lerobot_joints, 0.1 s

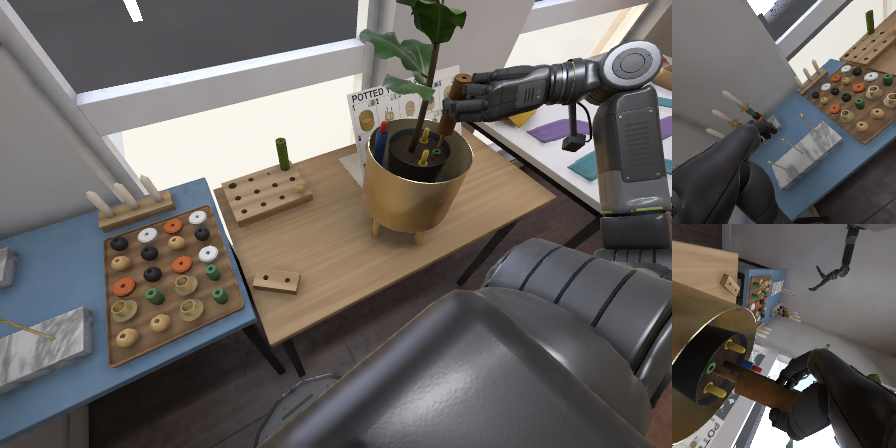R joints -25 55 67 100 121 -84 -125, 332 -528 396, 92 1 -38, -1 100 -1, 26, tips 15 25 124, 23 66 125, 6 66 125, -10 43 55, -22 42 51. L joints 101 97 -87 121 89 -65 11, 371 402 339, 0 0 -100, -97 26 0, 96, tips 15 31 112, 21 -124 112, 4 -125 113, -13 -125 110, -29 -121 89. Torso joints 315. Base. Head -36 52. Camera 61 -45 678, 48 -36 -80, -59 -81 1
{"right_j1.pos": -24.6, "right_j2.pos": 54.8, "right_j3.pos": 67.2, "right_j4.pos": 100.1, "right_j5.pos": 120.9, "right_j6.pos": -83.9, "right_j7.pos": -125.0, "right_grip.pos": 27, "right_thumb_x.pos": 14.8, "right_thumb_y.pos": 25.1, "right_thumb_z.pos": 124.1, "right_index_x.pos": 23.4, "right_index_y.pos": 66.4, "right_index_z.pos": 125.2, "right_middle_x.pos": 6.4, "right_middle_y.pos": 65.9, "right_middle_z.pos": 125.3, "right_ring_x.pos": -10.1, "right_ring_y.pos": 43.3, "right_ring_z.pos": 55.4, "right_little_x.pos": -21.9, "right_little_y.pos": 41.6, "right_little_z.pos": 50.6, "left_j1.pos": 101.0, "left_j2.pos": 96.7, "left_j3.pos": -87.0, "left_j4.pos": 121.1, "left_j5.pos": 89.2, "left_j6.pos": -65.0, "left_j7.pos": 10.9, "left_grip.pos": 100, "left_thumb_x.pos": 14.5, "left_thumb_y.pos": 30.8, "left_thumb_z.pos": 112.4, "left_index_x.pos": 21.3, "left_index_y.pos": -124.0, "left_index_z.pos": 112.0, "left_middle_x.pos": 4.4, "left_middle_y.pos": -124.6, "left_middle_z.pos": 113.3, "left_ring_x.pos": -12.7, "left_ring_y.pos": -125.1, "left_ring_z.pos": 109.9, "left_little_x.pos": -29.3, "left_little_y.pos": -120.6, "left_little_z.pos": 88.7, "t1.pos": 315.2, "forward.pos": 0.0, "left.pos": 0.0, "turn_left.pos": 0.0, "pan.pos": -36.0, "tilt.pos": 51.8}

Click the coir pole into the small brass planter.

{"right_j1.pos": -24.5, "right_j2.pos": 54.6, "right_j3.pos": 66.8, "right_j4.pos": 100.1, "right_j5.pos": 121.1, "right_j6.pos": -83.7, "right_j7.pos": -124.9, "right_grip.pos": 12, "right_thumb_x.pos": 16.2, "right_thumb_y.pos": 46.1, "right_thumb_z.pos": 118.1, "right_index_x.pos": 22.6, "right_index_y.pos": 56.5, "right_index_z.pos": 122.4, "right_middle_x.pos": 5.6, "right_middle_y.pos": 55.4, "right_middle_z.pos": 121.4, "right_ring_x.pos": -10.2, "right_ring_y.pos": 43.6, "right_ring_z.pos": 55.2, "right_little_x.pos": -21.1, "right_little_y.pos": 40.8, "right_little_z.pos": 51.2, "left_j1.pos": 101.0, "left_j2.pos": 96.7, "left_j3.pos": -87.0, "left_j4.pos": 121.1, "left_j5.pos": 89.1, "left_j6.pos": -65.0, "left_j7.pos": 10.9, "left_grip.pos": 100, "left_thumb_x.pos": 14.5, "left_thumb_y.pos": 30.9, "left_thumb_z.pos": 112.4, "left_index_x.pos": 21.2, "left_index_y.pos": -124.3, "left_index_z.pos": 111.2, "left_middle_x.pos": 4.4, "left_middle_y.pos": -124.6, "left_middle_z.pos": 113.3, "left_ring_x.pos": -12.6, "left_ring_y.pos": -125.1, "left_ring_z.pos": 109.9, "left_little_x.pos": -29.2, "left_little_y.pos": -121.0, "left_little_z.pos": 88.4, "t1.pos": 315.1, "forward.pos": 0.0, "left.pos": -0.1, "turn_left.pos": 0.0, "pan.pos": -35.9, "tilt.pos": 51.8}
